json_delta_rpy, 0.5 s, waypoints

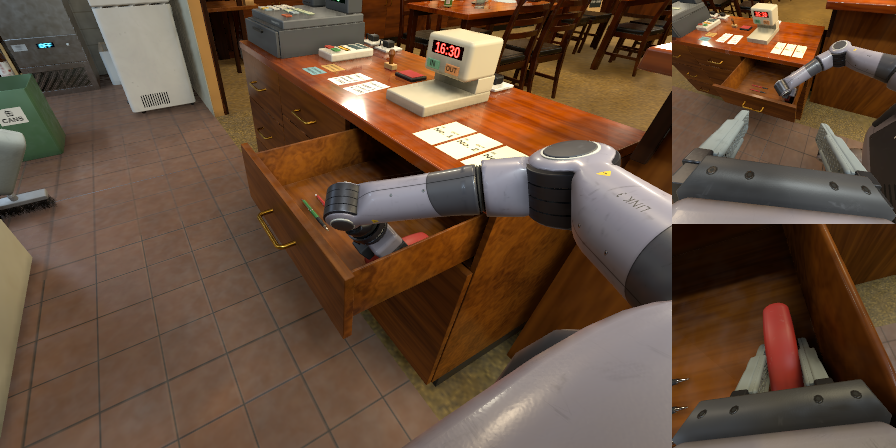R 483 -392 31, -3 -63 -77, -100 6 -1, 39. L 364 37 446, 29 -77 -57, -96 -23 -18, 94. Camera 132 -42 505, 67 -38 -64, -49 -87 0

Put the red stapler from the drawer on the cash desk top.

{"right": {"position": {"x": 5.3, "y": 1.3, "z": 77.6}, "rotation": {"roll": 0.3, "pitch": 0.1, "yaw": 1.1}, "grip": 0.31}, "left": {"position": {"x": -0.1, "y": 0.0, "z": 0.1}}}
